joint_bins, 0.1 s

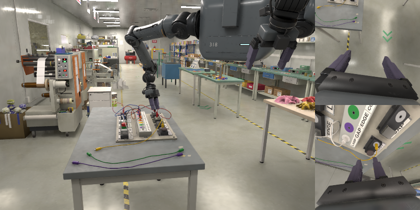R joints -34 86 -103 84 59 22 11, -155 -541 1002, 17 37 -91, -98 14 -13, 33. L joints 129 52 -116 127 -69 50 -156, 307 182 1352, -41 -29 -87, -57 82 0, 94. Torso joints 659. Base. Camera 1130 309 1408, -81 -53 -24, -55 84 1

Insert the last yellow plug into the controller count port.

132 136 132 138 122 121 113 90 128 128 128 128 128 128 128 255 128 128 128 128
